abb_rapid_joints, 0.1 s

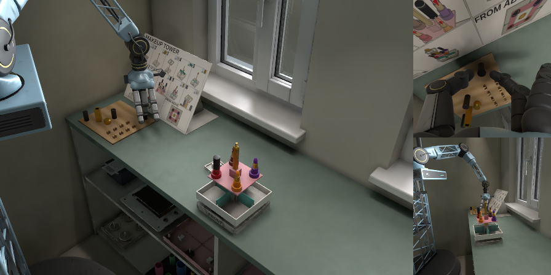R joints -64 71 -29 96 58 31 97, 546 428 65, -1 -4 -100, -14 -99 4, 33, tips 0 -29 176, 30 122 159, 0 27 178, -30 125 157. Torso joints 710. Base. Camera 165 -1034 1009, 33 73 -59, 91 -41 0
MoveAbsJ [-63.6,70.8,-28.5,96.3,57.6,30.9,96.7], vmax, fine, tool0;
g_MoveTo 33.3;
Set_thumb [0.0,-29.5,175.7];
Set_index [30.3,122.3,159.2];
Set_middle [0.0,27.2,177.7];
Set_ring [-30.3,124.7,157.0];
Set_torso [710.3];
Set_base [0.0,0.0,0.0];

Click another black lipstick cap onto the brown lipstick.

MoveAbsJ [-63.0,71.9,-27.7,95.6,58.1,30.0,96.4], vmax, fine, tool0;
g_MoveTo 25.2;
Set_thumb [0.0,-24.5,175.7];
Set_index [30.3,125.1,156.4];
Set_middle [0.0,23.2,177.7];
Set_ring [-30.3,124.6,157.4];
